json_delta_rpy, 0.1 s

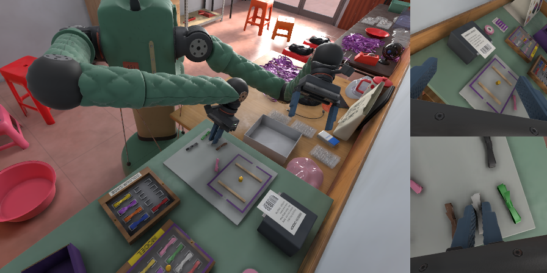R 479 271 25, 20 -32 -93, -84 -54 0, 11. L 616 520 234, 75 -40 -53, -32 -92 24, 110. Camera 1037 120 655, -67 14 -73, 15 99 6

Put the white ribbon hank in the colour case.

{"right": {"position": {"x": 0.5, "y": -1.0, "z": 9.4}, "grip": 0.00}}
